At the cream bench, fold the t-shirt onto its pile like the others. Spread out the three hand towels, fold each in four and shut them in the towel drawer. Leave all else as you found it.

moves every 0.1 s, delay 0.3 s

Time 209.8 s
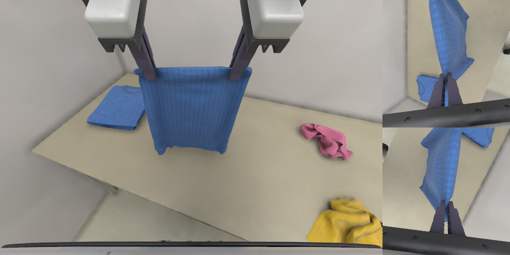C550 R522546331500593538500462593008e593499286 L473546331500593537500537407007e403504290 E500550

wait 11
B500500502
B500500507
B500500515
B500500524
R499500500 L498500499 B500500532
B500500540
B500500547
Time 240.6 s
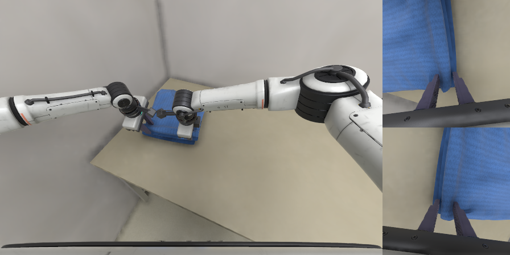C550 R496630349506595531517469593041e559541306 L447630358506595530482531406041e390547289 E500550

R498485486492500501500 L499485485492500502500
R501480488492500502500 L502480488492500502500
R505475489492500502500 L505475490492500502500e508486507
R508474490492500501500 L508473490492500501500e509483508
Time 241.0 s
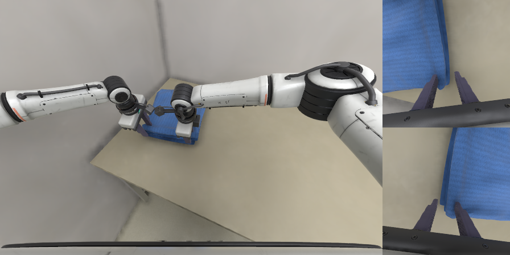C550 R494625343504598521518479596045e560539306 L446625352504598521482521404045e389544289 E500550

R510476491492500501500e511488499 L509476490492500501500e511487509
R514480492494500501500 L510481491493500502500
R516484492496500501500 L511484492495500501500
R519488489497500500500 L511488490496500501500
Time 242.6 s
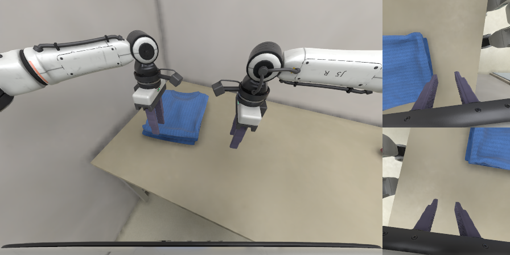C550 R538602320499600497519503598045e606529289 L469602335498599489482489402045e408534300 E500550

R509500496 L503500498499501500500
hold
L499501500500500500500
hold
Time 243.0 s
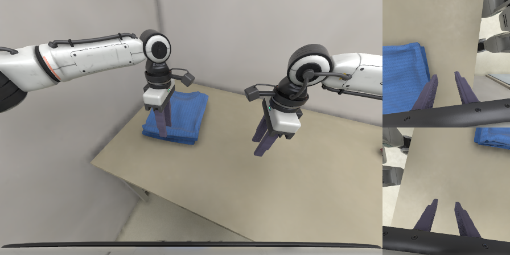C550 R551601314499600495519505598045e616529279 L474601332497599486481486403045e411533302 E500550

hold
hold
hold
L500500501
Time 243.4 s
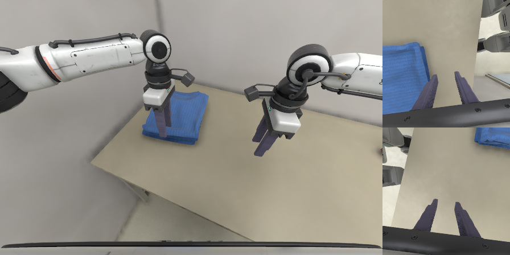C550 R551601314499600495519505598045e616529279 L474601332497599486481486403045e412533302 E500550

hold
L500501500
hold
hold
hold
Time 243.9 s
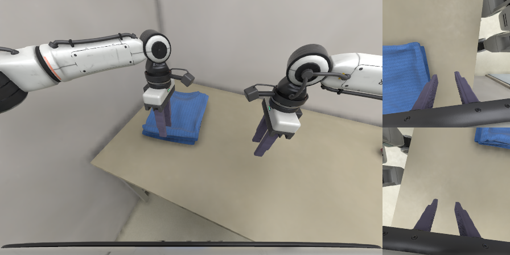C550 R551601314499600495519505598045e616529279 L474601332497599486481486403045e412533302 E500550

B500500499
B500500495
B500500490
B500500484
B500500478
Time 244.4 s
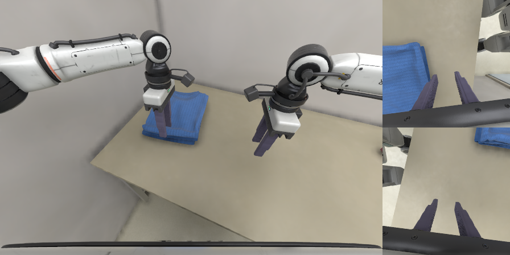C550 R551601314499600495519505598045e616529279 L474601332497599486481486403045e412533302 E500550

L501500500 B500500473
R501500500 B500500468
B500500463
B500500459
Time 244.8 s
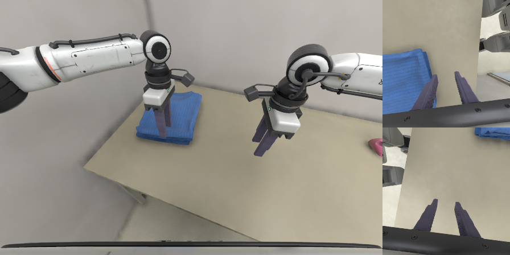C550 R551601314499600495519505598045e615529281 L474601332497599486481486403045e411533301 E500550

R500500499 B500500454
B500500449
R501500500500501500500 L501500500 B500500445
B500500441
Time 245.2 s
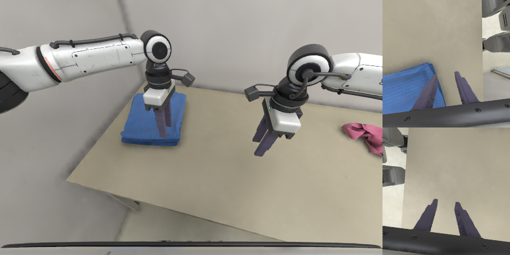C550 R551601314499600495519505598045e616529279 L474601332497599486481486403045e412533302 E500550

B500500437
B500500434
B500500431
B500500427
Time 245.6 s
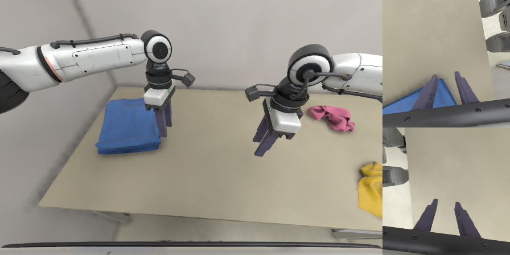C550 R551601314499600495520505598045e614529282 L474601332497599486481486403045e410533299 E500550

B500500425
B500500423
R500500499 B500500421
B500500419
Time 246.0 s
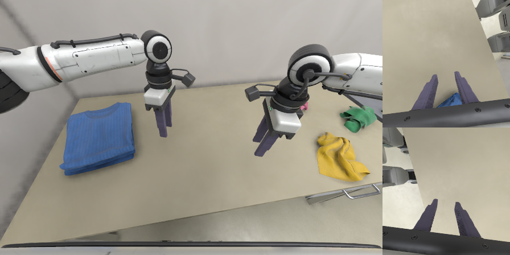C550 R551601314499600495519505598045e616529279 L474601332497599486481486403045e412533302 E500550

B500500418
B500500417
B500500416
B500500416
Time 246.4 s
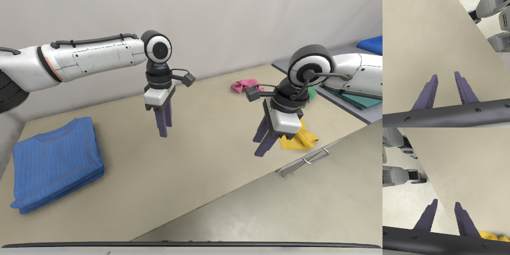C550 R551601314499600495519505598045e616529279 L474601332497599486481486403045e412533302 E500550

L501499500 B500500417
B500500417
L500500500 B500500418
B500500420
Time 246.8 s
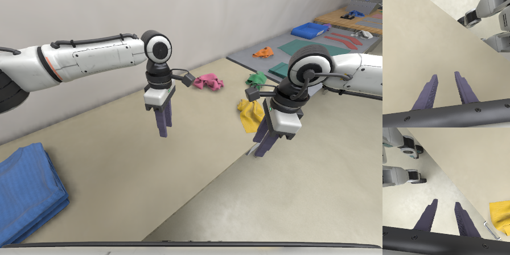C550 R551601314499600495519505598045e616529279 L474601332497599486481486403045e412533302 E500550

B500500421
B500500423
B500500425
B500500428
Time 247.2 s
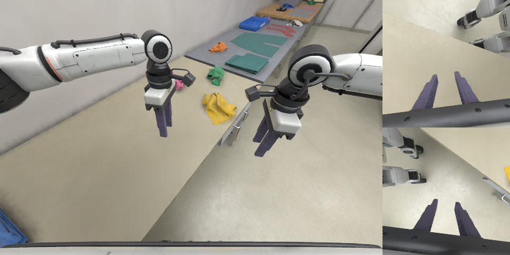C550 R551601314499600495519505598045e616529279 L474601332497599486481486403045e412533302 E500550

B500500431
B500500434
B500500437
B500500441
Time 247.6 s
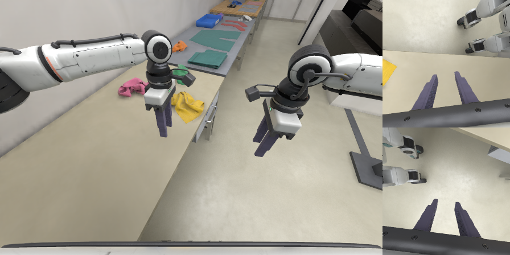C550 R551601314499600495519505598045e615529282 L474601332497599486481486403045e410533300 E500550

B500500445
L499500500 B500500450
B500500454
R499500501 B500500459
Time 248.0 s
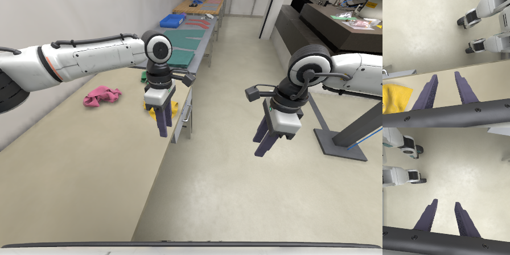C550 R551601314499600495519505598045e616529279 L474601332497599486481486403045e412533302 E500550

B500500463
B500500468
B500500474
L499500500 B500500480
